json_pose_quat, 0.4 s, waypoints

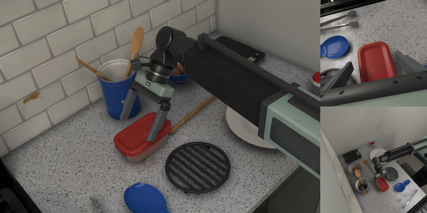R -9 752 1013, -59 1 -81, 0 100 1, 110. Camera -418 99 1745, 46 60 -66, 74 -67 -9
{"arm": {"position": [-0.009, 0.752, 1.013], "rotation": [0.309, 0.002, -0.951, -0.004], "gripper": 0.110}}

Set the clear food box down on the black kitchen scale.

{"arm": {"position": [-0.010, 0.752, 0.950], "rotation": [0.307, 0.002, -0.952, -0.004]}}
